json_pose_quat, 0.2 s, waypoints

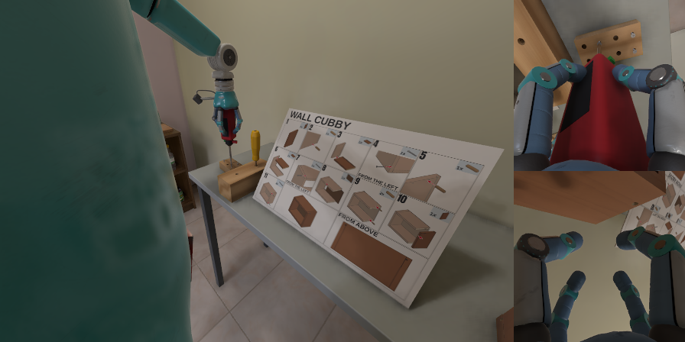R 466 -92 317, 49 59 -64, -26 80 54, 45, tips 0 -29 123, 29 0 123, 0 29 123, -29 0 123. L 354 669 182, 1 1 -100, -61 79 0, 35, tips 0 25 123, 24 0 123, 0 -24 123, -25 0 123. Base. Head 60 30. Camera 122 78 376, 44 75 -50, 86 -51 0
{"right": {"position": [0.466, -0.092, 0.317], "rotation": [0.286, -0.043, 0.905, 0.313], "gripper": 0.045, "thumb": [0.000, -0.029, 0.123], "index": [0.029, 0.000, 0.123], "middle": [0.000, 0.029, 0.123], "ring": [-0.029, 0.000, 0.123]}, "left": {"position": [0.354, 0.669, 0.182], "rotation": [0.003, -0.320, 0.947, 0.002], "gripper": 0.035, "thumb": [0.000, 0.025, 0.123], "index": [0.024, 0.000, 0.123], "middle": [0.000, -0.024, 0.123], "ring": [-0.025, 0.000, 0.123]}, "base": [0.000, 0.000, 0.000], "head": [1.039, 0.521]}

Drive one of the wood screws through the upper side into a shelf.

{"right": {"position": [0.467, -0.092, 0.317], "thumb": [0.000, -0.030, 0.124], "index": [0.029, 0.000, 0.124], "middle": [0.000, 0.030, 0.123], "ring": [-0.030, 0.000, 0.123]}, "left": {"position": [0.354, 0.670, 0.203], "rotation": [0.004, -0.320, 0.947, 0.001], "gripper": 0.021, "thumb": [0.000, -0.003, 0.107], "index": [-0.015, 0.002, 0.096], "middle": [0.001, 0.013, 0.098], "ring": [0.012, 0.002, 0.097]}, "base": [0.000, 0.000, 0.001], "head": [1.037, 0.522]}
